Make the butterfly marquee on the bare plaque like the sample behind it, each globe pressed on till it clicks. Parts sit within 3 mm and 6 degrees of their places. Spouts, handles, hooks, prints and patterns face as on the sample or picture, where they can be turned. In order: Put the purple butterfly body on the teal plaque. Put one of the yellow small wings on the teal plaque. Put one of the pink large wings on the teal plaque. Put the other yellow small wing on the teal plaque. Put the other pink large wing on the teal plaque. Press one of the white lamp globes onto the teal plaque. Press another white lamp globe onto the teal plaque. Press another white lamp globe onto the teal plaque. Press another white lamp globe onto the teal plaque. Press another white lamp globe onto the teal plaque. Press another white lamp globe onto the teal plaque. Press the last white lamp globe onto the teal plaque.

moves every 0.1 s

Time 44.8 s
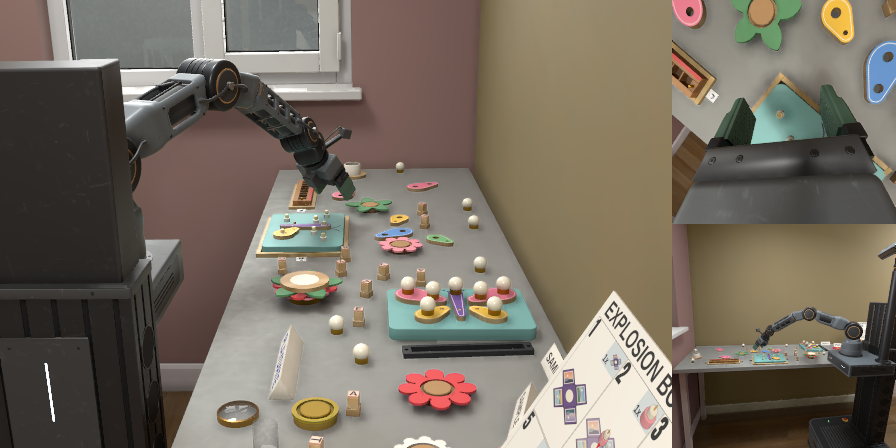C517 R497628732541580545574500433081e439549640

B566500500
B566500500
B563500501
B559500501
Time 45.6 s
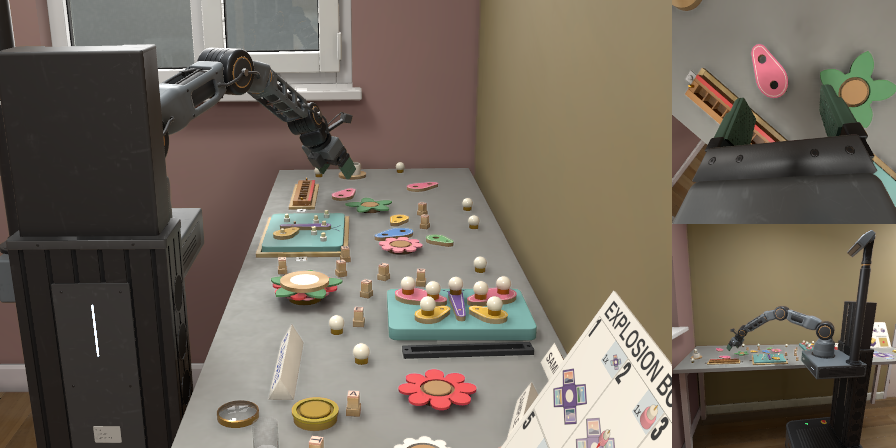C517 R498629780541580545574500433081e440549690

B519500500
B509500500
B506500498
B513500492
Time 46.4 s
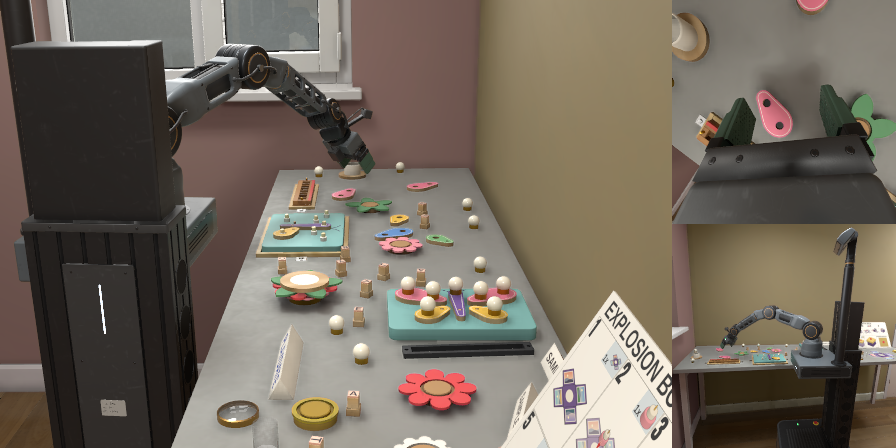C517 R515628793545579541567500426081e448549708

B559498460
B562497459
B562497458
B559498462
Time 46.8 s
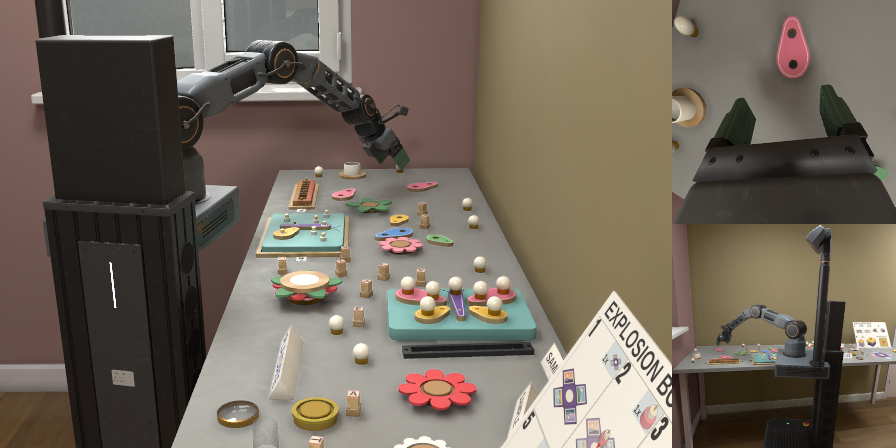C517 R540628804550580535557500418081e462549728

B553498467
B546498470
B536499476
B525499485
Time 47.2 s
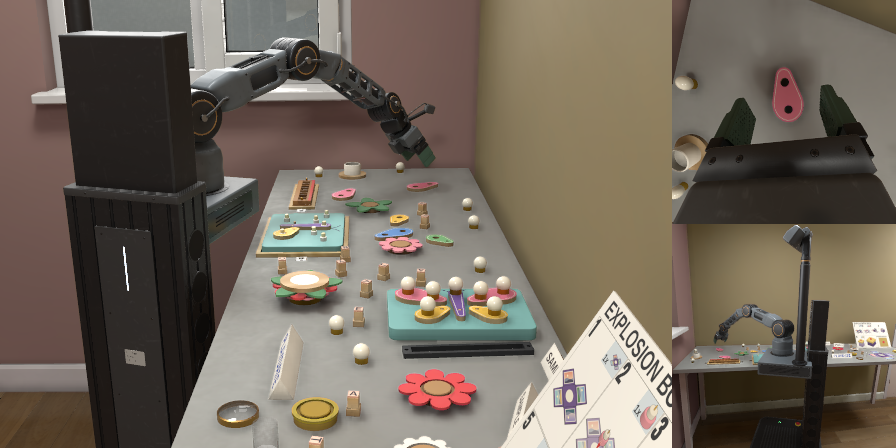C517 R557629810552580530550500413081e474549742

R498499500 B512500492
hold
hold
hold
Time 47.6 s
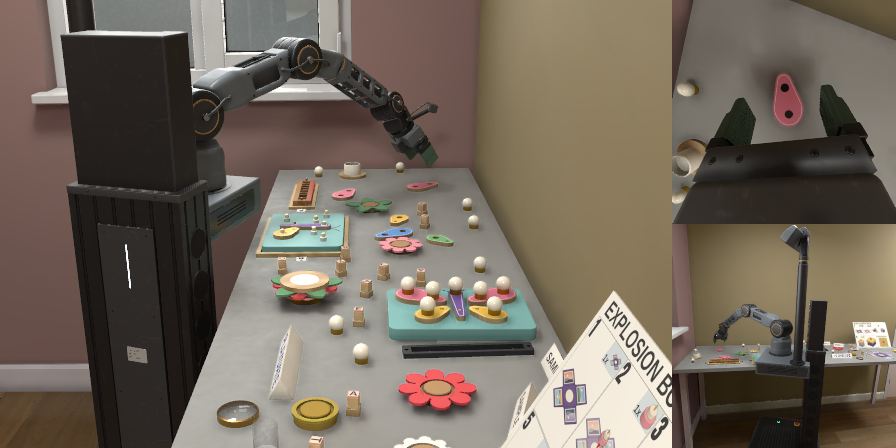C517 R558628810553580530549500413081e476549745

hold
hold
R500502500
R499512500
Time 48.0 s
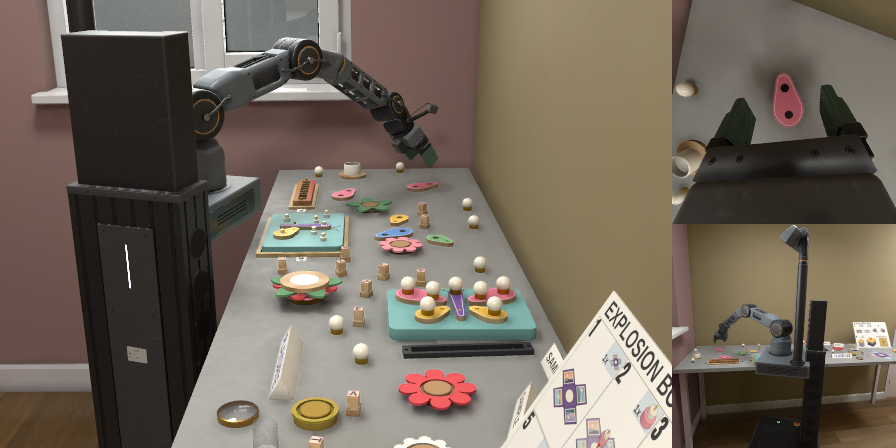C517 R558629810553580530549500413081e476550745

R498524501
R497532501
R497536501
R499529500
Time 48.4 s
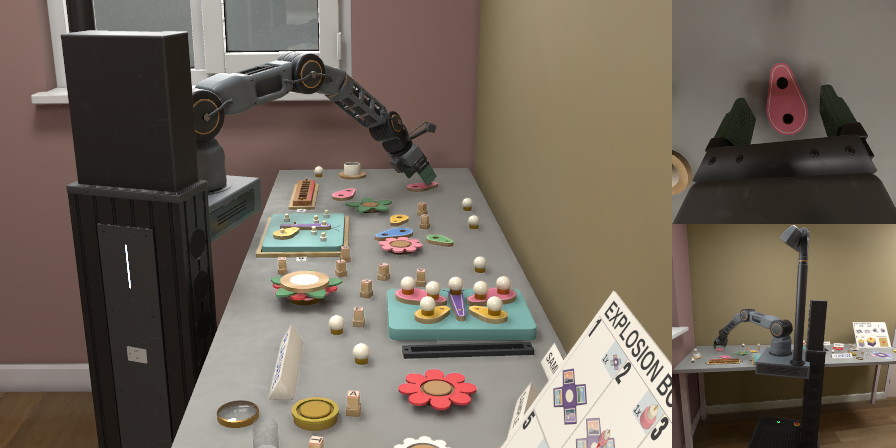C517 R557642811553580530549500413081e477558746

R500519500
R501508500
R500503499
R500500500
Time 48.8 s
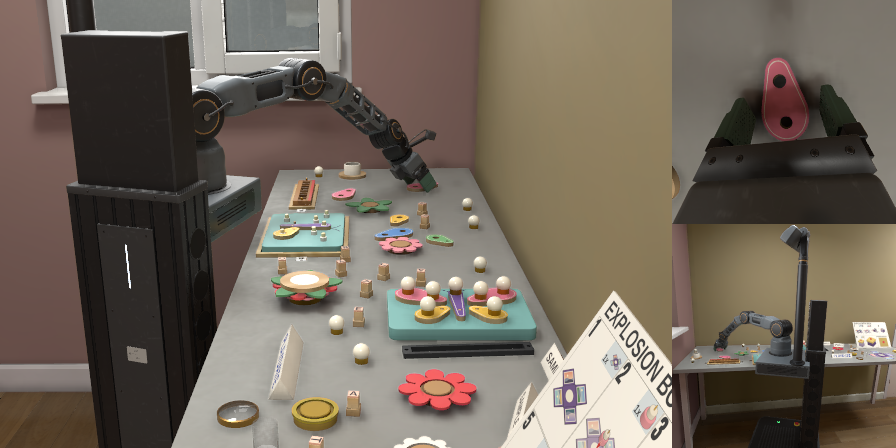C517 R557647811553580530549500413081e478562747

R499500501500499500474
hold
R500500500
hold
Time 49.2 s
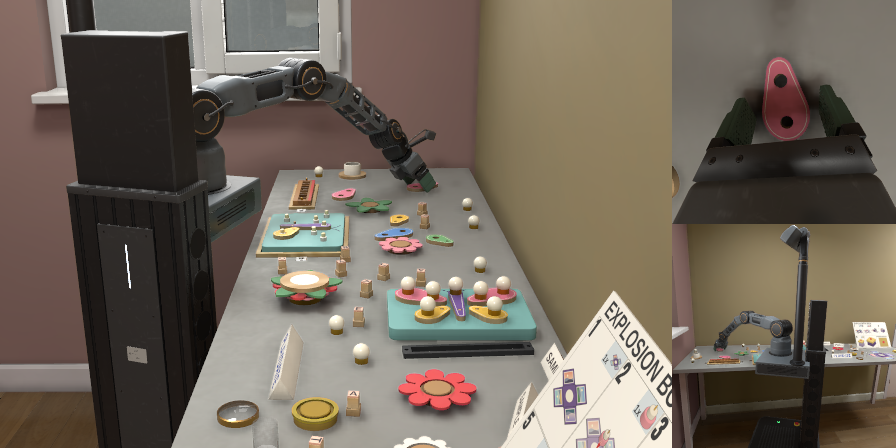C517 R557647811553580530550500413075e478562747

hold
hold
hold
hold
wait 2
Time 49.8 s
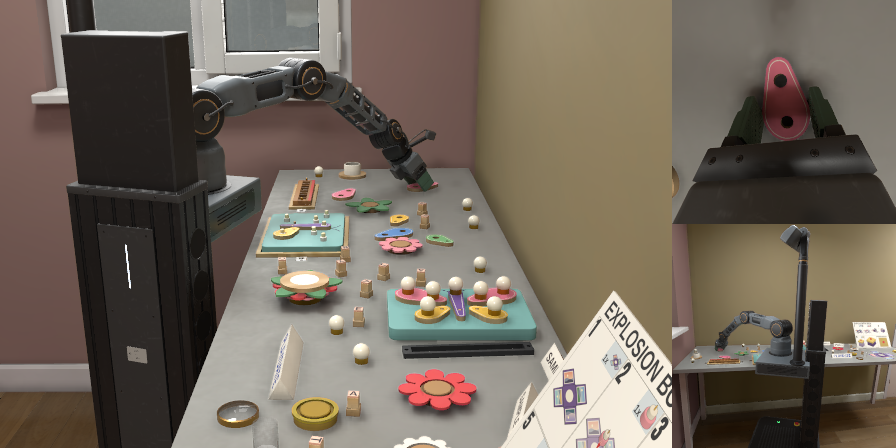C517 R557647811553580530550500413057e478562747

R500488500501500499500
R500475498
R498464493499498498500
R495460486498496496500
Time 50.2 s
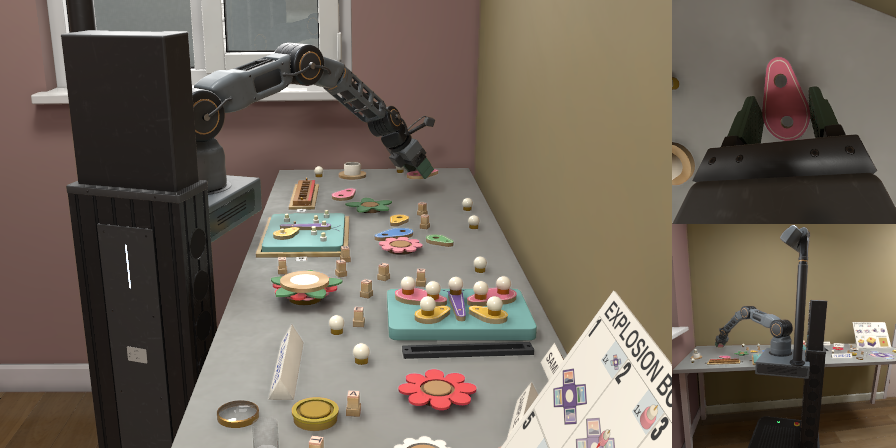C517 R557635809554578531552498414057e477553745

R491465477496492494500
R487476468493488494500
R485488463493485495500
R485496461493484495500
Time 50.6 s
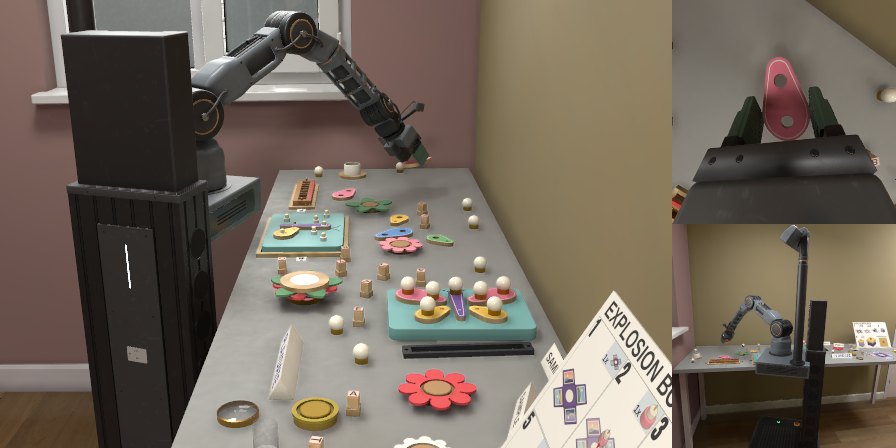C517 R551626794555576535567486427057e473534737

R485501461494484497500
R484503463495484497500
R483503463496483498500
R483503462497483500500
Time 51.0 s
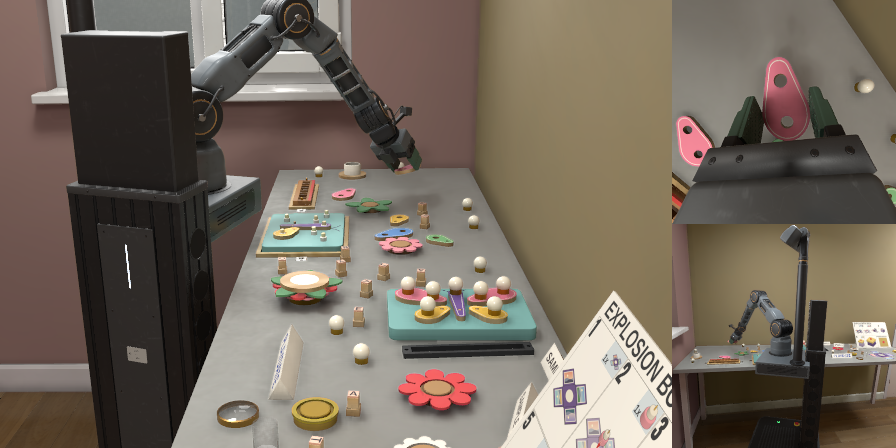C517 R544626778548577543582478447057e472524728

R482503462498483501500
R482502462499483502500
R482502462500482503500
R482503461501483504500
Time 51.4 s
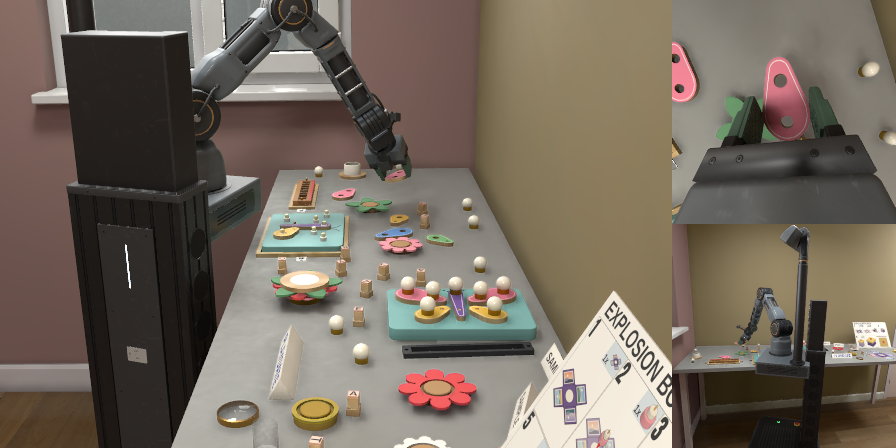C517 R536627761532578553594481471057e472519717

R482503459501483504500
R482502457501483505500
R481501456500484507500
R481502455500485507500
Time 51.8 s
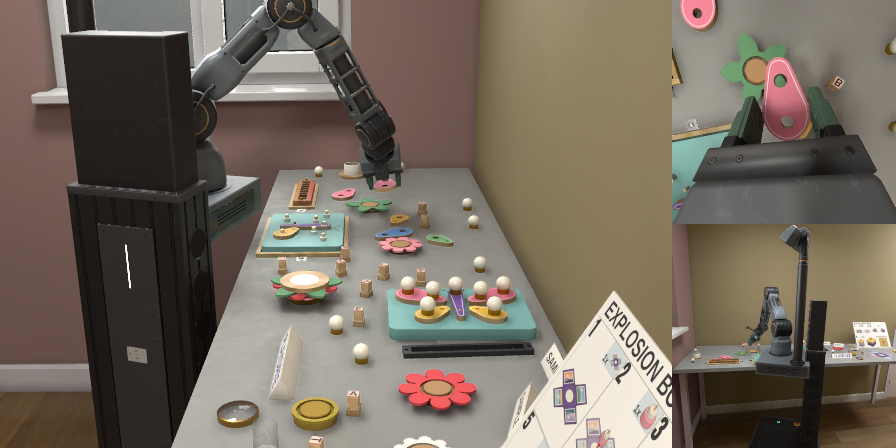C517 R528627742511579560599489495057e474517705

R481502455500486507500
R483502457500487508500
R487501467500491506500
R492501478500495504500
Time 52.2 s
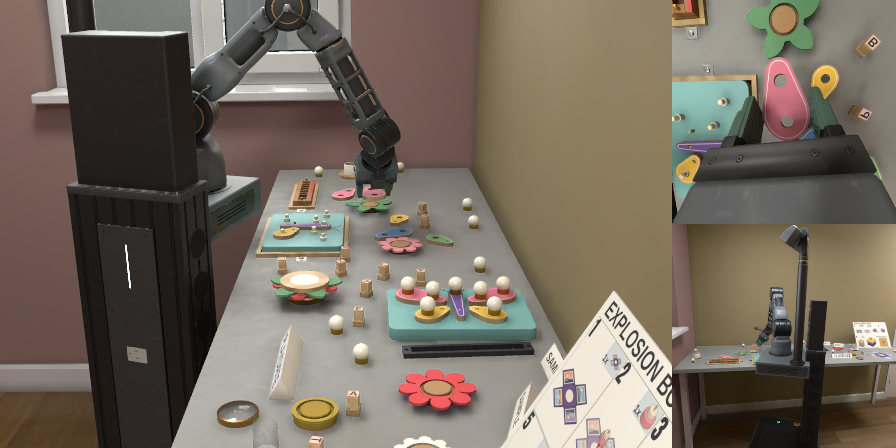C517 R520628725494579561599498512057e475517695

R496501489
R500501496499499501500
hold
hold
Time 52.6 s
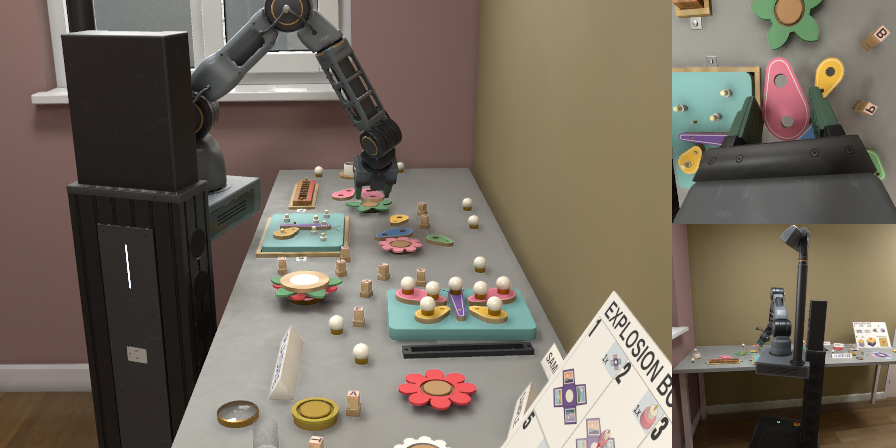C517 R520628723492580560599500513057e475518694

hold
hold
hold
R501500500
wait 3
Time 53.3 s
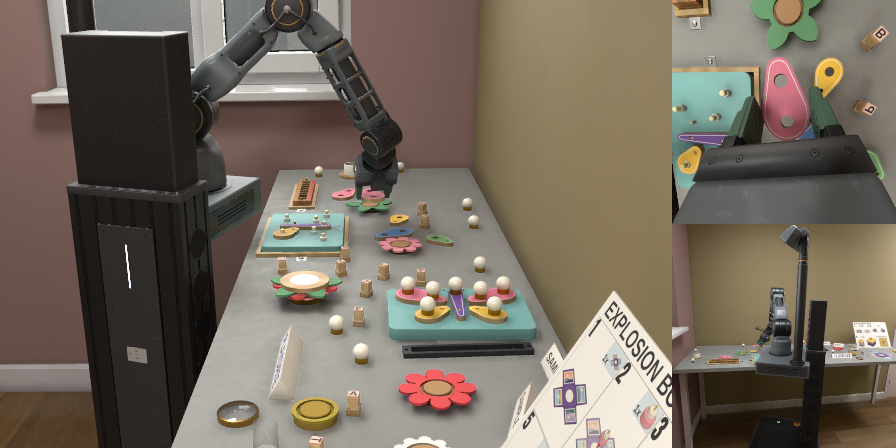C517 R520628723492580560599500513057e475518694

B497500502
B489500508
B477500517
B465499525
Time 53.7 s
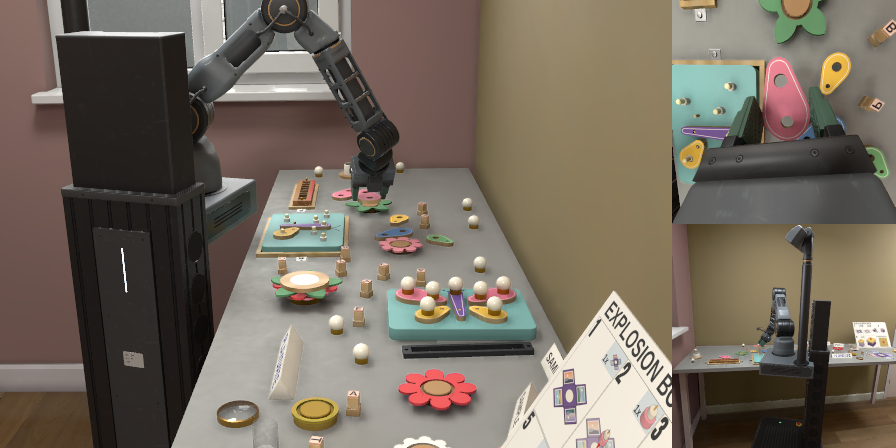C517 R516628720490580560599500516057e473518690

R499500500 B455499532
B447498536
B441498539
B438498541
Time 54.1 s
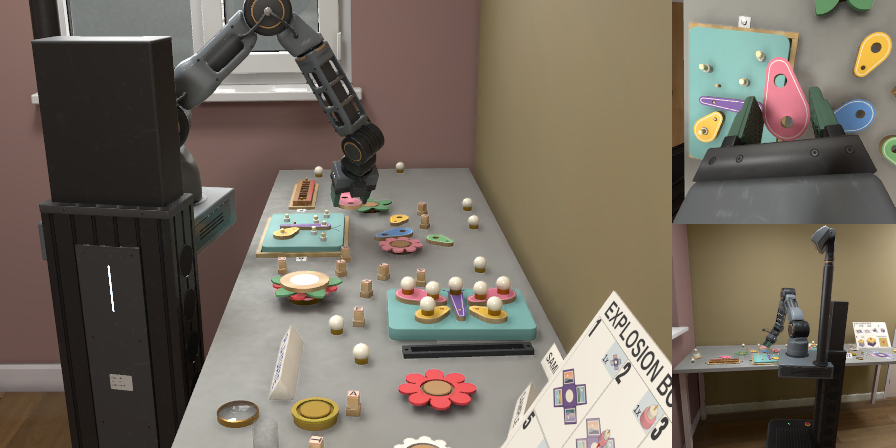C517 R504628708483580558596500528057e465518675

B437498541
B439497541
B444498538
B451498531
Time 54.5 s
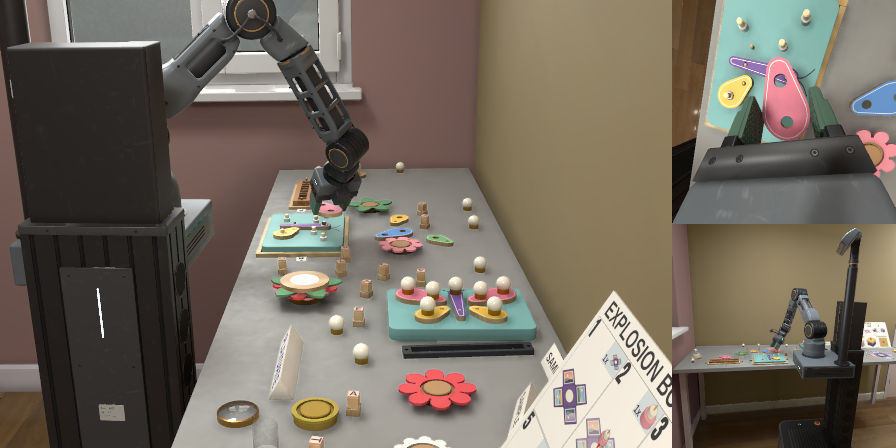C517 R492628694476579556592500539057e458518656

B459499525
B469499519
B481499511
R501500501 B493500504
